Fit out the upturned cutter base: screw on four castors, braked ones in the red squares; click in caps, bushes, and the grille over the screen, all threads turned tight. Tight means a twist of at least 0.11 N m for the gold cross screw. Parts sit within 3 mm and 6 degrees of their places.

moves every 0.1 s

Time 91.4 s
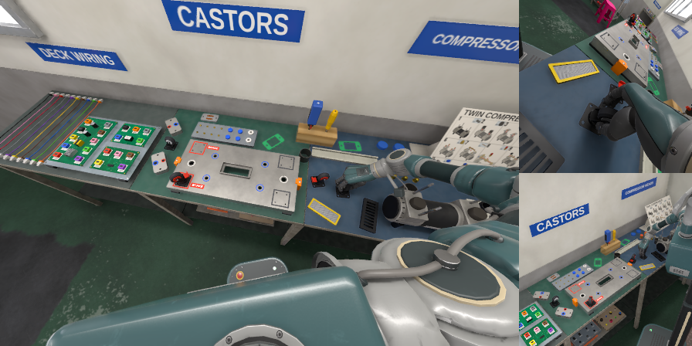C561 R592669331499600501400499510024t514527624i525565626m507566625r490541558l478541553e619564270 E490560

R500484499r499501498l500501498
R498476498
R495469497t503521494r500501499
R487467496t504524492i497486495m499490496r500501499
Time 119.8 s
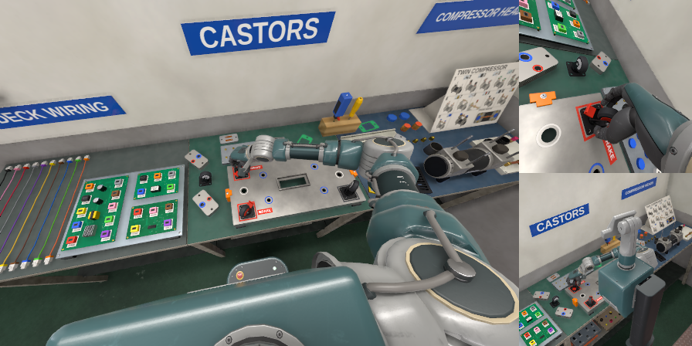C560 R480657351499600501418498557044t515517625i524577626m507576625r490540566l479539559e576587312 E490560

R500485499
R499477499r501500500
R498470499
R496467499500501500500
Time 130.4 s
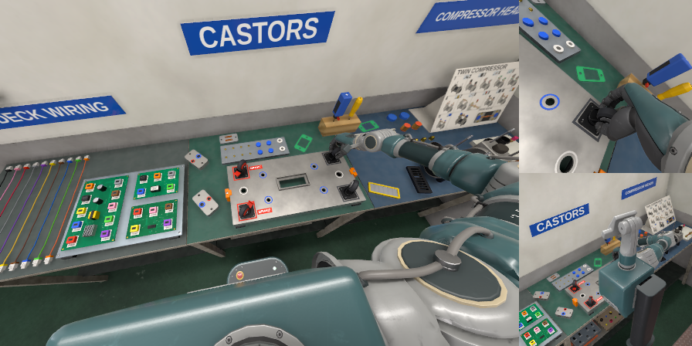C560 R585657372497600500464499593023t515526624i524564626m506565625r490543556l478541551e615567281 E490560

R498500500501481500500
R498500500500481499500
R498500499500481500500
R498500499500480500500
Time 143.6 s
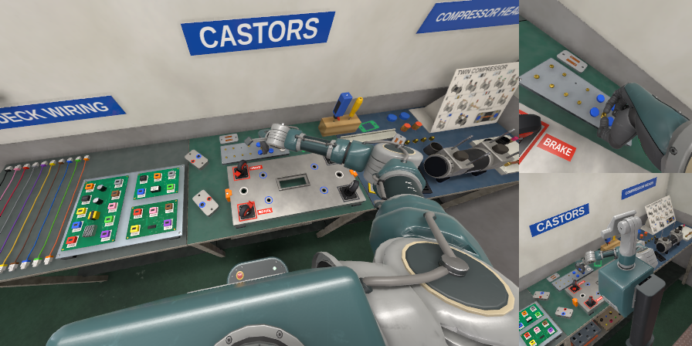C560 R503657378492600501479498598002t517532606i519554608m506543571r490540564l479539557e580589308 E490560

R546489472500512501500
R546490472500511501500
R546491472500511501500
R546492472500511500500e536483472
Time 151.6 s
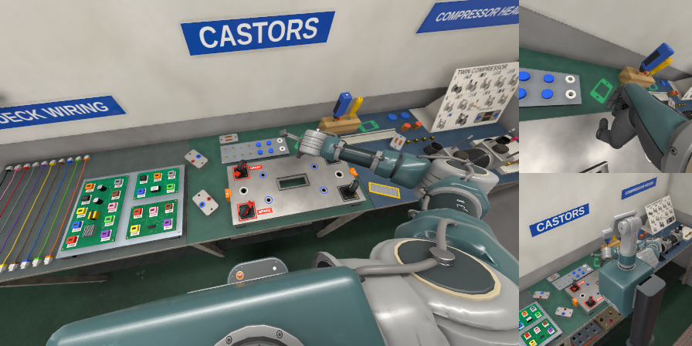C560 R542653371491599506538498592010t517529606i518564608m506543574r490540566l479539559e600584294 E490560

R463513530500496499500e465514528
R468511525500497499500
R477509517500497500500
R485505511500498500500
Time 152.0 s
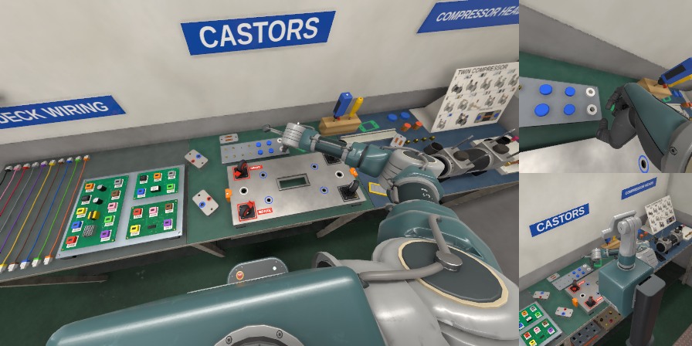C560 R530657381492600504534499594010t517529606i518564608m506543574r490540566l479539559e588589303 E490560

R493502504
hold
R500499499
hold
hold
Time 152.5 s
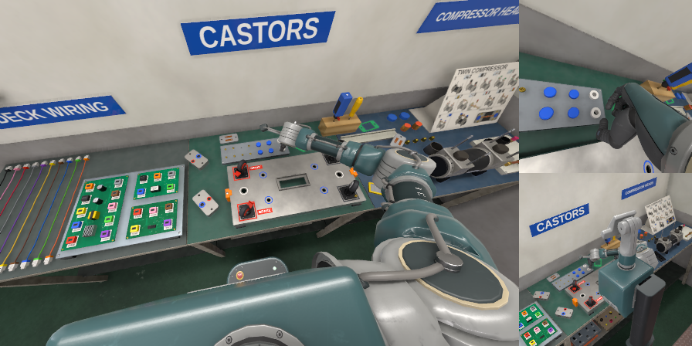C560 R527658383492600504532499595010t517529606i518564608m506543574r490540566l479539559e586589304 E490560

hold
B500504500
B500516501
B500533503
B500546504
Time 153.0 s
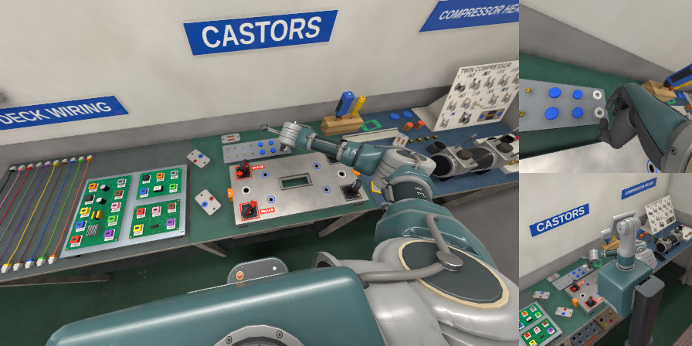C560 R526658383492600504533499595010t517529606i518564608m506543574r490540566l479539559e583589304 E490560

B499548504
B499539503
B500522502
hold
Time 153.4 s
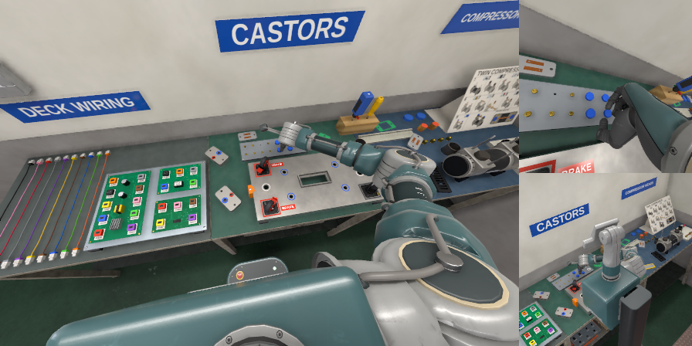C560 R529658383493600504532498595010t517529606i518564608m506543574r490540566l479539559e588589305 E490560

hold
hold
hold
hold
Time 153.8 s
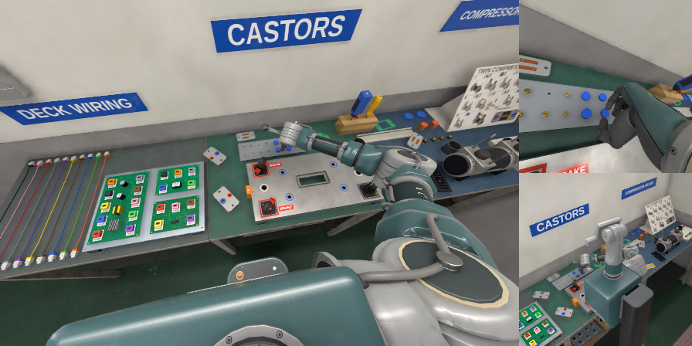C560 R527658383492600504533499595010t517529606i518564608m506543574r490540566l479539559e585589304 E490560

hold
hold
hold
hold
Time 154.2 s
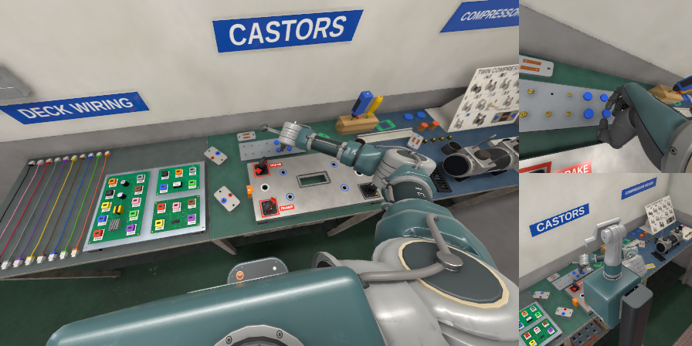C560 R527658383492600504532499595010t517529606i518564608m506543574r490540566l479539559e586589304 E490560

hold
R496500502
R491501505500499500500
R485503511
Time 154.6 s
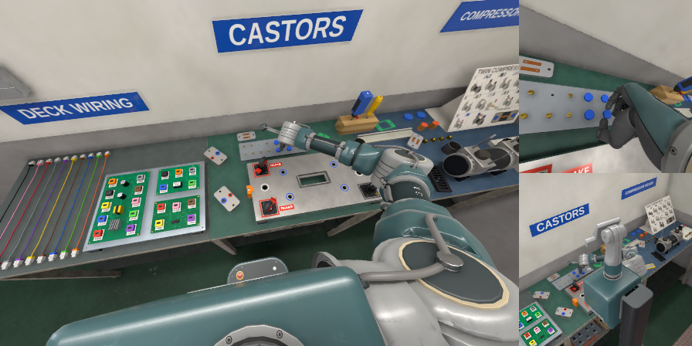C560 R527658384492600504533499595010t517529606i518564608m506543574r490540566l479539559e584590305 E490560

R480505515500498499500
R475508520500497499500
R472511522500497499500
R474512520500497500500
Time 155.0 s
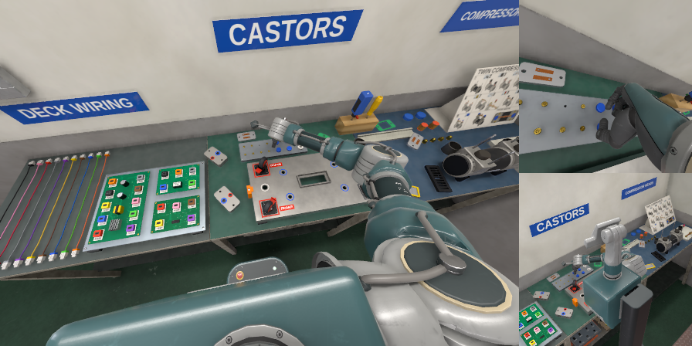C560 R517662392493600503529499596010t517529606i518564608m506543574r490540566l479539559e573593310 E490560

R478510517500498500500
R485508512
R490505507500499499500
R495503502
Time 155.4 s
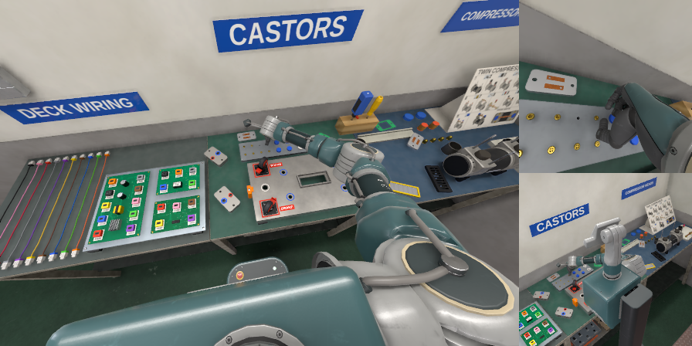C560 R510666397493600502527500596010t517529606i518564608m506543574r490540566l479539559e563594313 E490560

R498500500
hold
hold
R499502499
R499505498
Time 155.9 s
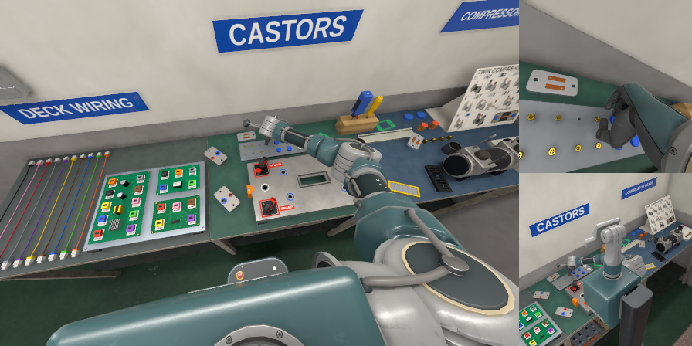C560 R510666398494600502526500596010t517529606i518564608m506543574r490540566l479539559e562594313 E490560

R499509498500500501500
R500512498
R500514498e494503500
R499513498
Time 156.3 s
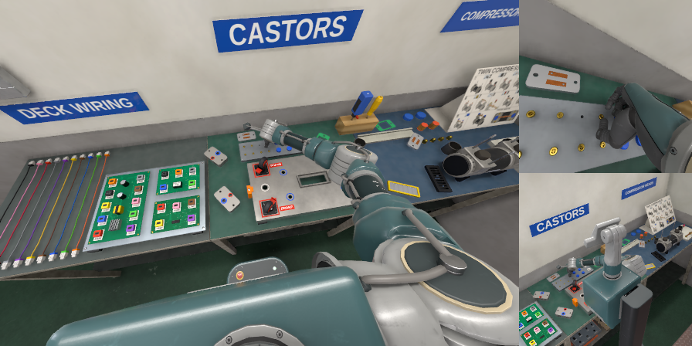C560 R510671397493600502526500596010t517529606i518564608m506543574r490540566l479539559e560596313 E490560

R499510499
R499507498
R499504499
R499502499
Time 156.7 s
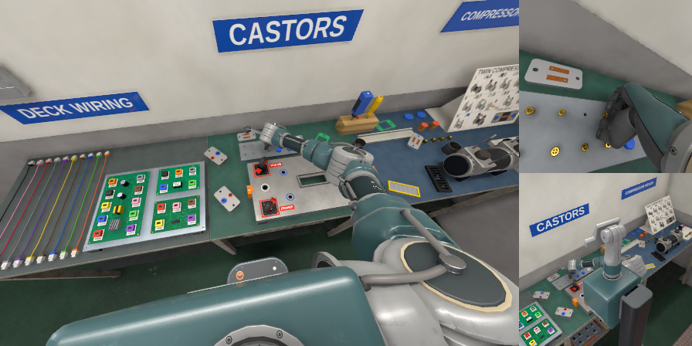C560 R510675397493600502526500597010t517529606i518564608m506543574r490540566l479539559e559597313 E490560

hold
hold
Rt500505500i500495500
hold
hold
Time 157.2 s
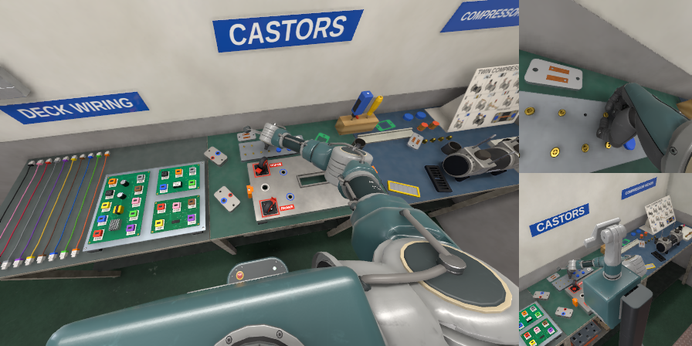C560 R510675398493600502526500596005t517533606i518561607m506543574r490540566l479539559e558597313 E490560

Rt500502500i500496500
Ri500496500
Rt500502500i500496500
Rt500499500i500500499r500500499
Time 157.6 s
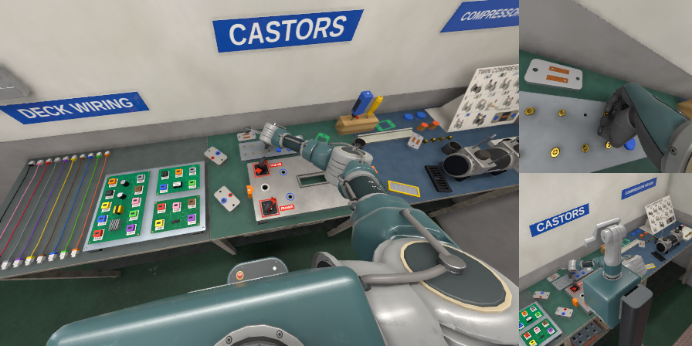C560 R510675398493600502526500596001t517534606i518557608m506543574r490540566l479539559e558597313 E490560

Ri500501500m500500499l500500499
Rm500500498r500500498
Ri500499500l500500498
hold
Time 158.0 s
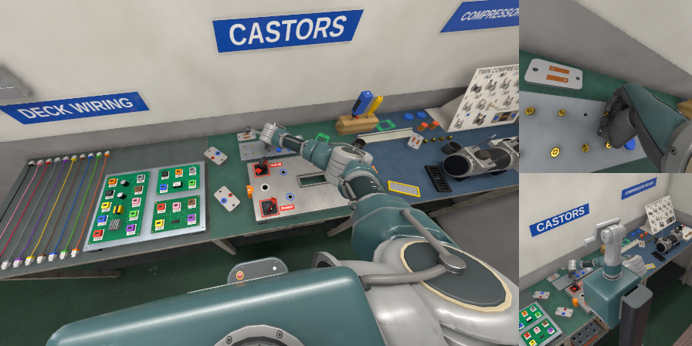C560 R510675398493600502526500596002t517534606i519558607m506543572r490540564l478540558e558597313 E490560

hold
hold
R500498499
R500496499
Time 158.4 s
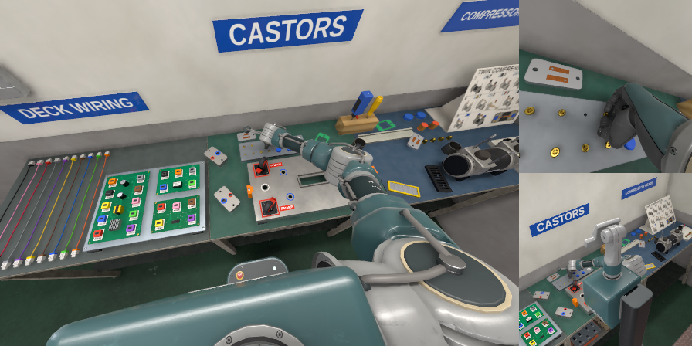C560 R510675397493600502526500597002t517534606i519557607m506543572r490540564l478539557e559597313 E490560

R499494499t501501500m500500499r500501499
R499492499
R499491499
R499490499i500499500
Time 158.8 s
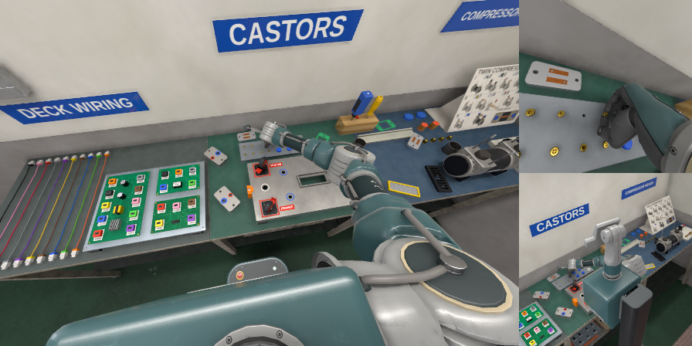C560 R510672397493600502526500596002t518534606i519557607m506543571r490541563l478540557e560596313 E490560

R499490499t499501500
R499493499
hold
R500499499
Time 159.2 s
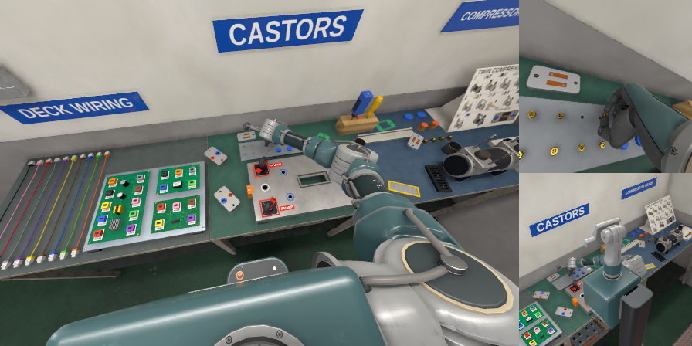C560 R510670397493600502526500597001t517534606i518557607m506543571r490541563l478540557e561595313 E490560

hold
hold
R502496498
R505492497
